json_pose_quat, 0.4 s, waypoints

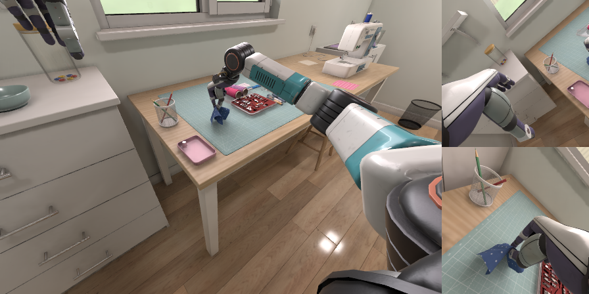R 657 -419 856, -3 0 -100, 100 3 -3, 0, tips 15 41 121, 17 55 121, 7 32 70, -8 29 64, -17 31 56. L 524 -52 1134, 0 0 -100, -100 0 0, 93, tips 15 10 122, 21 -103 119, 4 -105 123, -13 -106 119, -28 -102 98. Camera 149 -51 1179, 60 -46 -65, -61 -79 0
{"right": {"position": [0.657, -0.419, 0.856], "rotation": [0.011, -0.695, -0.718, 0.013], "gripper": 0.000, "thumb": [0.015, 0.041, 0.121], "index": [0.017, 0.055, 0.121], "middle": [0.007, 0.032, 0.070], "ring": [-0.008, 0.029, 0.064], "little": [-0.017, 0.031, 0.056]}, "left": {"position": [0.524, -0.052, 1.134], "rotation": [0.000, 0.707, -0.708, 0.000], "gripper": 0.093, "thumb": [0.015, 0.010, 0.122], "index": [0.021, -0.103, 0.119], "middle": [0.004, -0.105, 0.123], "ring": [-0.013, -0.106, 0.119], "little": [-0.028, -0.102, 0.098]}}

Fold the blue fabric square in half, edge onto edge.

{"right": {"position": [0.647, -0.422, 0.841], "rotation": [0.011, -0.696, -0.718, 0.014], "thumb": [0.017, 0.051, 0.117], "index": [0.019, 0.044, 0.117], "middle": [0.007, 0.033, 0.070], "ring": [-0.008, 0.029, 0.063], "little": [-0.016, 0.031, 0.057]}, "left": {"position": [0.523, -0.051, 1.134], "rotation": [0.000, 0.707, -0.707, 0.000]}}
